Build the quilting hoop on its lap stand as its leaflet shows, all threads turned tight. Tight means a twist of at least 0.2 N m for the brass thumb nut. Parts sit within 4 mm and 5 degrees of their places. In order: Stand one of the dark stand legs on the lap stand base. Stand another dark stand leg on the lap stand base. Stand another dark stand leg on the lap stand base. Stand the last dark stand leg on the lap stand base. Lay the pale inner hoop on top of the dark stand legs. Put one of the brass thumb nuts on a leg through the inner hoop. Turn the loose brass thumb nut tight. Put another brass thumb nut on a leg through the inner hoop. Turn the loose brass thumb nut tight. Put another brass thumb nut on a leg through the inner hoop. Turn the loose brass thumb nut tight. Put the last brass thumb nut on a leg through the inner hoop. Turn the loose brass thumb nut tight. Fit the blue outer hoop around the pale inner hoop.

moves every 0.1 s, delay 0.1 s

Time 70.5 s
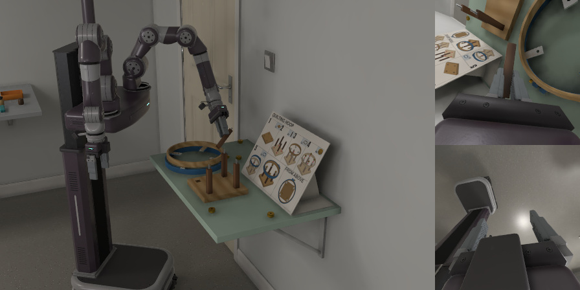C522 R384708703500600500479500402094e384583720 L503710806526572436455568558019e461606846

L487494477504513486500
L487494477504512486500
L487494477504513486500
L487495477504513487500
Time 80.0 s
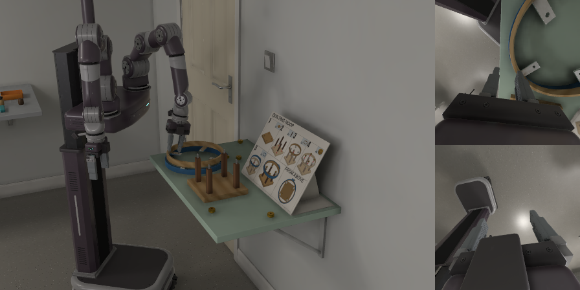C522 R384708702500600500479500402094e384583720 L447718783481598497594519529035e445596802

L490504519513498496500
L490504519512497496500
L490505519512497496500
L491506518512497496500
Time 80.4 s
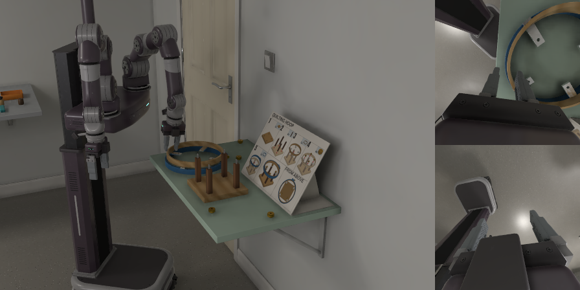C522 R384708702500600500479500402094e384583720 L443720791486598514593509535035e442597798

L492506514510497497500
L494506510507497497500
L497504506
hold
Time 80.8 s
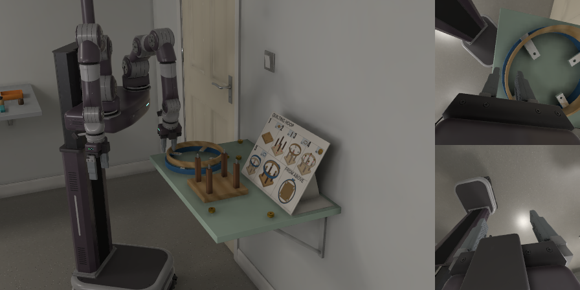C522 R384708702500600500479500402094e384583720 L440723796489596526592500539035e440600793

hold
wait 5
L499500502
L498500502
hold
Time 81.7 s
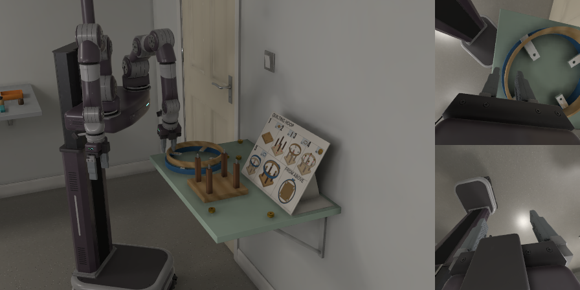C522 R384708702500600500479500402094e384583720 L440723796489596526592500539035e439600793

hold
hold
L501507500499500500500
L501515499498499499500
L501519499498499499500
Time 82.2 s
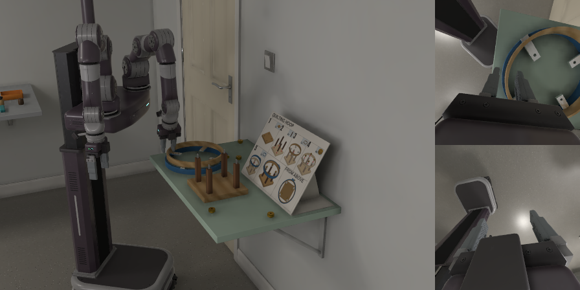C522 R384708702500600500479500402094e384583720 L440724796489596525592500539035e440601793

L500518500
L500515501
L500511501
L500506501
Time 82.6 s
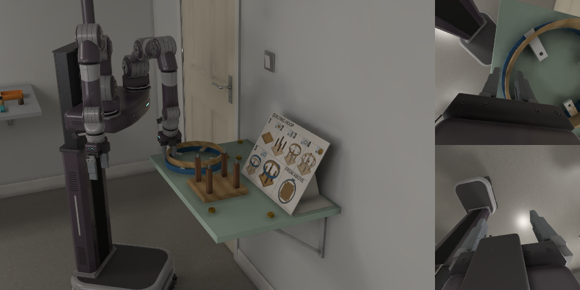C522 R384708702500600500479500402094e384583720 L440731795490597524592500540035e441608790

L500502501
hold
hold
L499500501499500500465
hold
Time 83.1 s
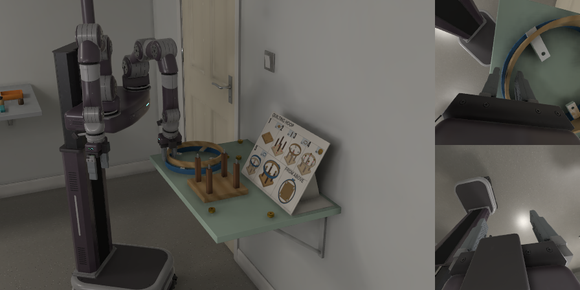C522 R384708702500600500479500402094e384583720 L441733795490597524592500540035e442610790

hold
hold
hold
hold
L501491500500502499500
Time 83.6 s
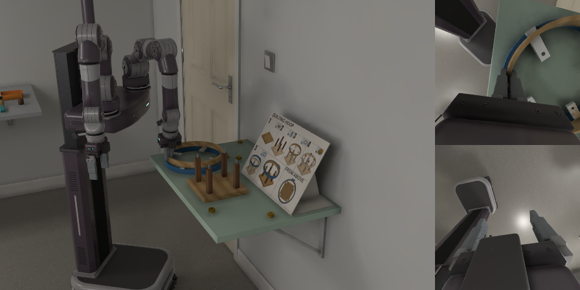C522 R384708702500600500479500402094e384583720 L440733795490597523592500540009e442610790

L501482500500504499500
L503473500500509498500
L504467500500514497500
L507464499500517496500
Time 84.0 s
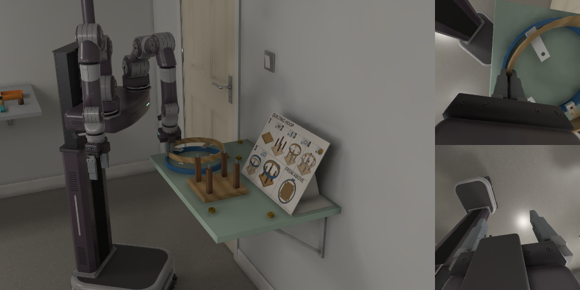C522 R384708702500600500479500402094e384583720 L441725795493597523595499531009e440604792

L509465498500518496500
L511467497500518497500
L513468496500519497500
L516469494501519497500
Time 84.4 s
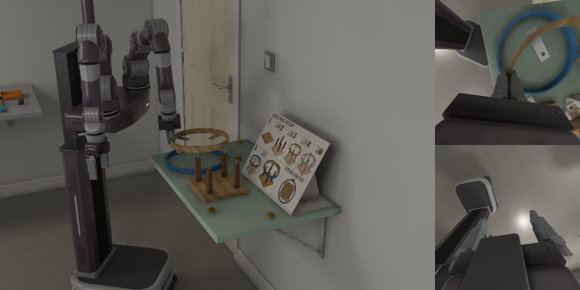C522 R384708702500600500479500402094e384583720 L445711794504597522600495505009e434591797

L517469493501518497500
L518471492501518497500
L519473492501518497500
L521476490501518498500
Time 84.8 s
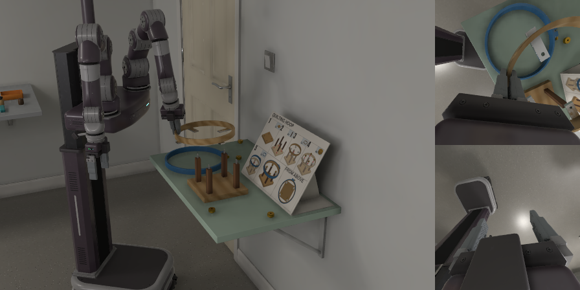C522 R384708702500600500479500402094e384583720 L452699791513597521597492477009e430583803

L523478488501519499500
L524481487501519499500
L524484485501518499500
L524488484501518499500
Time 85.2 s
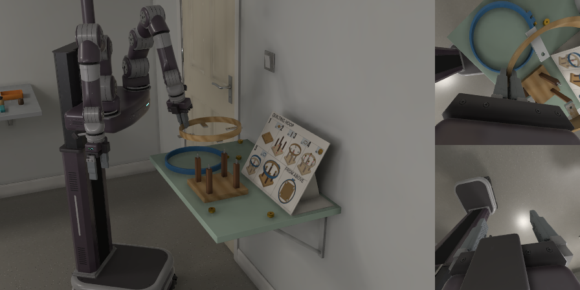C522 R384708702500600500479500402094e384583720 L461691785519597518587492451009e430579807

L525492482501519499500
L524498482501519500500
L523503482501518500500
L521508482501518500500
